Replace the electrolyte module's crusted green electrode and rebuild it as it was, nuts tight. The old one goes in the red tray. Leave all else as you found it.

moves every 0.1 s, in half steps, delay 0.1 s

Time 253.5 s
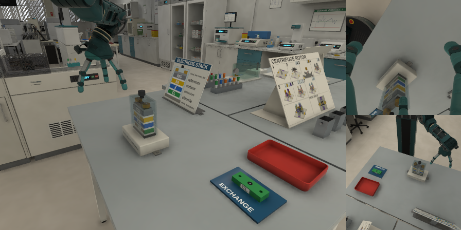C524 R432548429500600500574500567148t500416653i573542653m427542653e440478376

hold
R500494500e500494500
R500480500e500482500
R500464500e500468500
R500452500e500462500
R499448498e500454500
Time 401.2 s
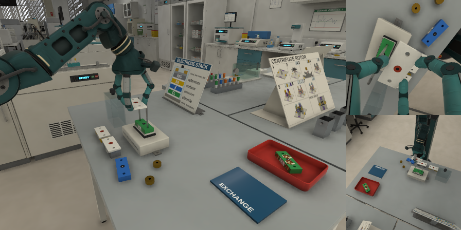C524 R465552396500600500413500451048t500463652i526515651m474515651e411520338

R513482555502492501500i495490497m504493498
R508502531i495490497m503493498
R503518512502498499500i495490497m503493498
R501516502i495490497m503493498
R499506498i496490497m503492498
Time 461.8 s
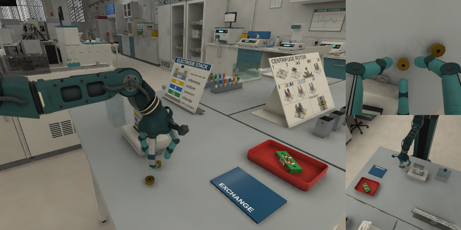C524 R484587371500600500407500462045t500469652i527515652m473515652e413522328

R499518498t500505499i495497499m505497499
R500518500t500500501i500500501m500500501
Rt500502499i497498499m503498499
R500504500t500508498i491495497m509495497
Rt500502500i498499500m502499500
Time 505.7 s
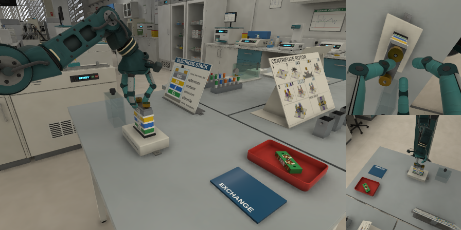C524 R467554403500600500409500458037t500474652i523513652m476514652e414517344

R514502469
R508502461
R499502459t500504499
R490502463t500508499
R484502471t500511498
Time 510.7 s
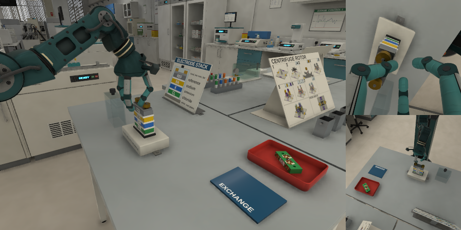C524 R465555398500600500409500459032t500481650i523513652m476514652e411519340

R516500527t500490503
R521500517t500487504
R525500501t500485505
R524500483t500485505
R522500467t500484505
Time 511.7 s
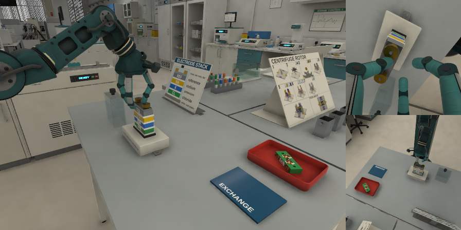C524 R464554401499600503411501454040t500468653i523513652m476514652e412519340

R518506445t500495502
R518508458t500498501
R517508471t500501500
R518508483t500503500
R519508495t500504500
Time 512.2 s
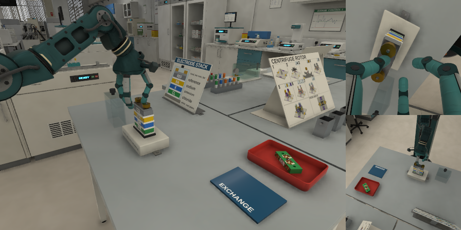C524 R463554401500600503411501455042t500466654i523513652m476514652e411520339

R519508503t500503500
R518508505t500501500
R519506503
R521506494
R522504482t500493502
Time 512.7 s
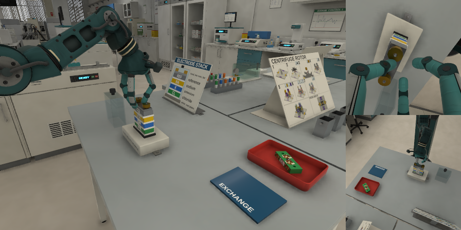C524 R466554403500600501410500457034t500478651i523513652m476514652e414517344

R523502471498500501500t500491502
R532504473498490499500t500490503
R540506481498480499500t500489503
R543506484498474499500t500487503
R533510491498474501500t500489503
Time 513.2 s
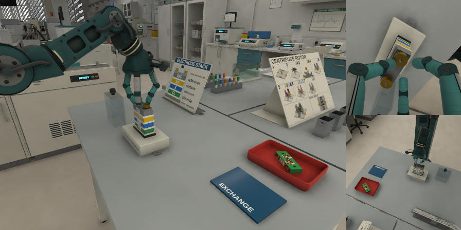C524 R471554402500600501415501447038t500472653i523513652m476514652e415517343

R517504502500484500500t500501500
Rt500506499
R495498505
hold
hold
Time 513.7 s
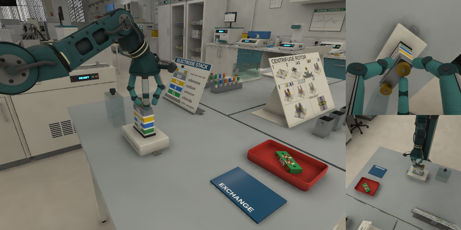C524 R474555402500600500420500439038t500472653i523513652m476514652e418516343

hold
R505502497
R503502497
hold
hold
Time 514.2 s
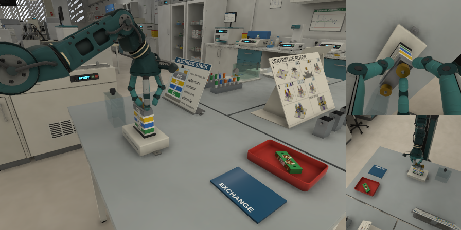C524 R474556401500600500420500439038t500472653i523513652m476514652e418516343

hold
R501500498
Rt500505499i497498500m504498500
R498500501t500511499i492495500m509495500
Rt500503499i498499499m503498499
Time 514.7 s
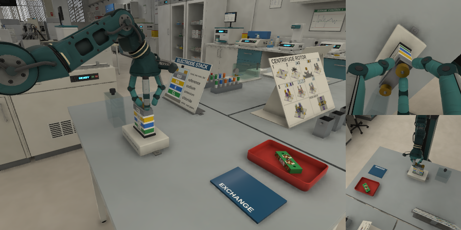C524 R475556401500600500420500439033t500475652i522513652m478513652e418516343

R499498502500502500500t500508497i490494495m510494495
Rt500512494i484491491m517490490
R502500499500502500500t500508496i490494495m511493494
R502498499500518500500t500508496m511493494
R501498498500554500500t500510496i489494495m514492493
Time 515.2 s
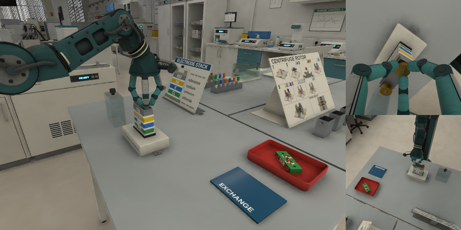C524 R474556401500600500419500441020t500481651i515509650m483510651e418516343

R499500498500584500500t500511495i487493493m516491491
R500500500498598501500
R500500500498600501500
R502498499498600501500
R502498499499600498500
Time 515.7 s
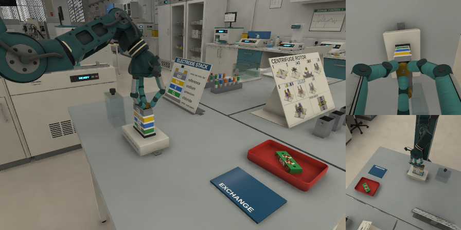C524 R474556401500600501401499515020t500482651i514508650m483510651e418513350

R502498499499600498500
R504498499500586500500t500512494i485492492m518489490
R504498499498548501500t500514493i483490490m520488488
Rt500516492i480489488m522487486
R504498499500502500500i479488487m522487486
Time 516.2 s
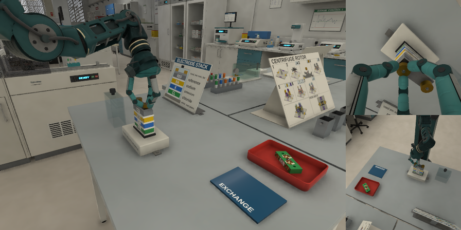C524 R474556401501600500431501572019t500482650i515509650m484509651e424505360

hold
hold
R502498499501498502500t500509496i487493493m514492493
R502498499501496502500t500502499i498499499m503498499
R502498499502494499500t500499500i501500500m499500500
R502500499502488499500
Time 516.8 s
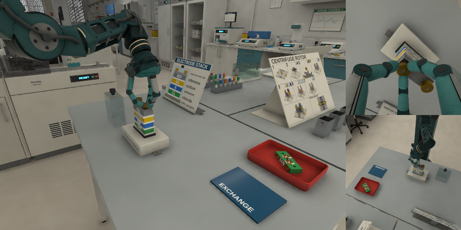C524 R474555401500600499431501572020t500482651i515509650m483510651e424504360

R502500499500458500500
R500502500501424502500
R500500500500404500500
R499500498502400499500
R501500498502400499500
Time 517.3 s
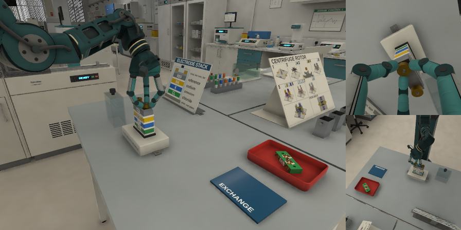C524 R474555401500600500406500533023t500481651i518510651m482510651e420510354

R501500498502400499500i498499499
R499500498500400500500
R499500498502408499500m502499499
R500500500502440499500
Rm502499499
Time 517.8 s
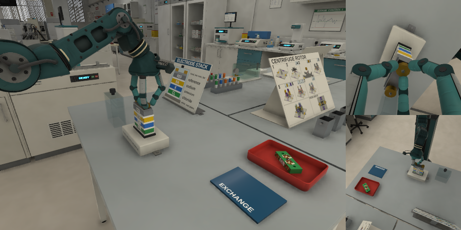C524 R474555401500600500415500448023t500481651i516509650m482511651e418516344

Rm502499499
hold
Rm503498498
Rm503498499
R498500501
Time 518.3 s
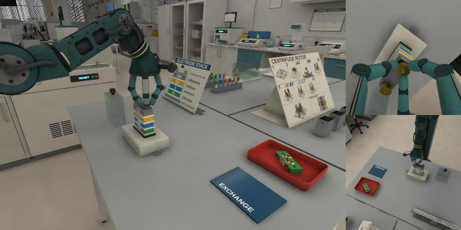C524 R474555401500600500420500439022t500481651i516509650m482510651e418516343

R496500501t500501499
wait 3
Rt500500501i499500500m503498499
Rt500508497i490494495m512493494
R498500501500502500500t500516493i481489489m521488488
Rt500512494i485491492m515491492
R498500501500502500500t500513494i484491492m516490491
R498500501500508500500t500514493i482490490m519489489
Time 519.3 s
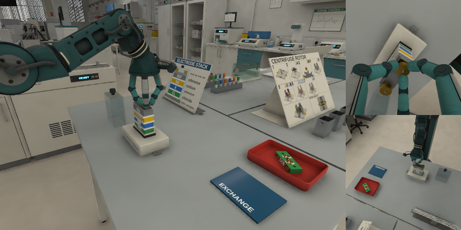C524 R474555401500600500420500440019t500482651i515509650m484509650e418516343

R498500501500542500500t500516491i480488487m521488486
R498500501500578500500
R498500501500596500500
R498500501500600500500
R499500502498602501500
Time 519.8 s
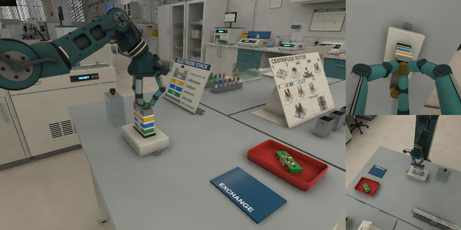C524 R474556401500600501402500481018t500482650i514508650m484509650e417515347

R499500502498602501500
R499500502498602501500
R501498502498596499500
R500498500498562499500
hold
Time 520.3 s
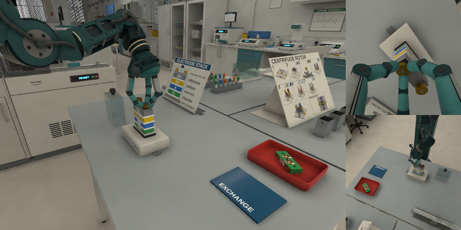C524 R474556401500600501423500564018t500482650i514508650m484509650e423506359

R500498500500506500500
hold
hold
hold
hold
hold
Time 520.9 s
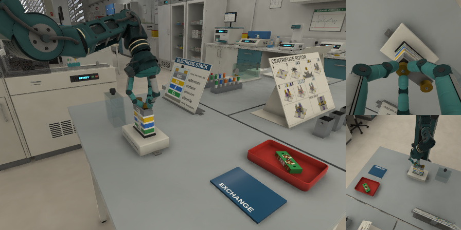C524 R474556401500600500431500572018t500482650i514508650m484509650e424504360

R502498501
hold
hold
R502498501500498500500t500512494i485491491m516490491
Rt500504498i495497497m506497497
R501498502500498500500t500499500i501500500m499500500
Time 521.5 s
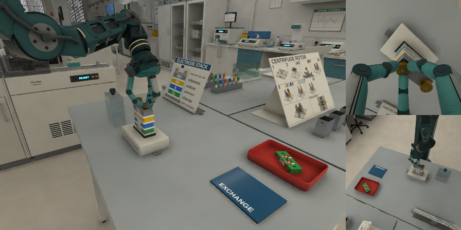C524 R474555401500600500430500571019t500482650i515508650m484509650e424504360

R501498502500492500500
R501500502502458499500
R500500500502422499500
R500500500500404500500i498499499
R499500498499402498500t500502499i497499499
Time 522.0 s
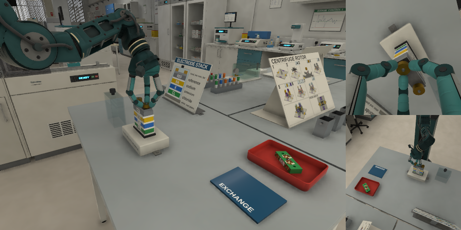C524 R474555402500600500409500540023t500480651i517510650m483510651e421508356

R499502498502402499500
R501502498502400499500t500502499i497498499
R500500500500400500500t500503499i497498499
R500500500500408500500i497498499
R500500500502442499500m501499500
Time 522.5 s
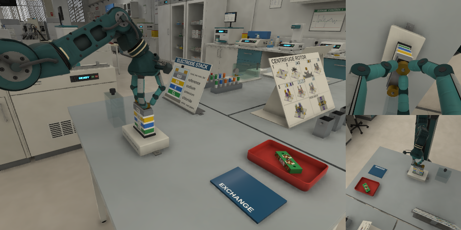C524 R474555401500600500411500454022t500481650i516509650m483510651e417515346

R500500500502476499500
Ri496498498
R501502502t500503499
Rt500499501i499499500
R499502502500502500500t500505498i491495496m510494495
Rt500513494i482490490m519489489
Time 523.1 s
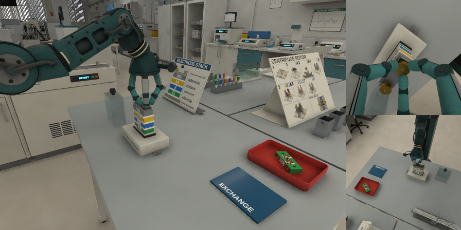C524 R474555401500600500421500439022t500481650i516509650m483510651e418516343

R501504502500502500500t500517491i478487486m522487486
R501504502500502500500m520488488
R501504502500504500500t500515493i480488488m518489489
R501504502500510500500t500511495i485491492m513492493
R502510501499542502500t500504499i489493494m511494494
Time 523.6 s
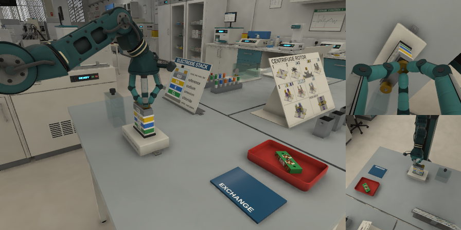C524 R474554401500600501420501441012t500487648i513508649m488507649e418516343

R502510501499576502500t500505498i488493493m512493493
R502510501498596501500i486492492m513493492
R502510501498602501500t500506497m514492492
R502510499498602501500t500507497i484491491m515492491
R502510499498602501500t500508496i483490490m516491490
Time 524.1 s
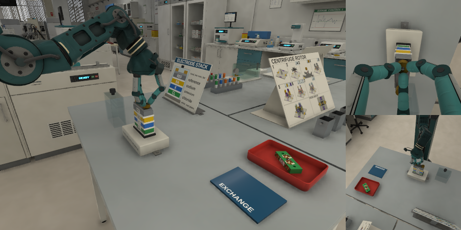C524 R473554402500600501400500499012t500487648i513508649m488507649e418513350

R501512498498604501500
R502512499498598501500t500510494i482490488m517490488
R502512499498564501500
hold
hold
